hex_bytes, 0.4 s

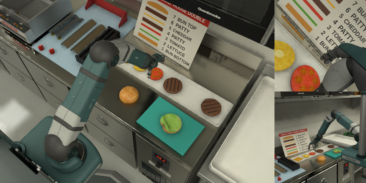R 60 1147 893, 3 100 5, 56 -6 83, 96, tips 15 -11 123, 21 105 124, 4 105 126. Base. Camera 1207, -3 84 55, 100 3 0

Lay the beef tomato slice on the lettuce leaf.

8018677F079A80880F000800800800800800800800800800800800800
